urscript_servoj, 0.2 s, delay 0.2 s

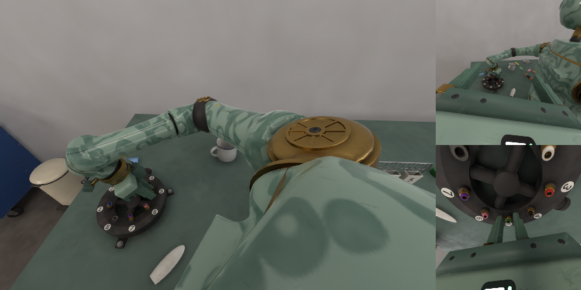R joints 75 35 -81 99 132 -141 -121, 425 -210 60, -24 -28 -93, 85 -52 -7, 22. L joints 21 48 30 129 -72 94 -63, 314 241 408, 10 -99 -7, -99 -10 -12, 110. Torso joints 338. Base. Head -61 44. Camera 106 -72 529, 35 -63 -69, -87 -48 0
servoj([1.3064, 0.6062, -1.4177, 1.7204, 2.3004, -2.4647, -2.1097]) # right
rq_move(204) # right
servoj([0.3619, 0.8389, 0.5233, 2.2490, -1.2529, 1.6410, -1.0979]) # left
rq_move(0) # left
set_torso([0.338])
set_base([0.000, 0.000, 0.0000])
set_head([-1.0647, 0.7678])

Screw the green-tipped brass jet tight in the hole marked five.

servoj([1.3076, 0.6078, -1.4185, 1.7223, 2.3028, -2.4652, -2.1087]) # right
rq_move(234) # right
set_base([0.000, 0.000, 0.0001])
